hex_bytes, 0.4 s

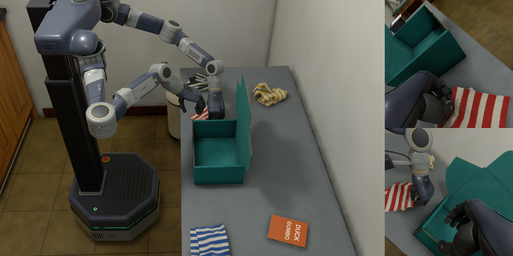R -11 1041 1204, 0 100 0, 98 0 20, 35, tips 15 22 124, 21 71 125, 4 71 125, -13 72 122, -27 74 110. L 82 1213 1339, -1 99 14, -2 -14 99, 0, tips 13 -44 122, 21 -58 125, 4 -58 125, -13 -55 122, -28 -58 109. Base. Camera 2044, 0 69 72, 100 0 0

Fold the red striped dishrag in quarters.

800800800800800800A2C8008008008008008008008008008008008008008008007FF7CF7E1800800800AC88008AA80980076E80480377B80280076B7FF805771801800800800
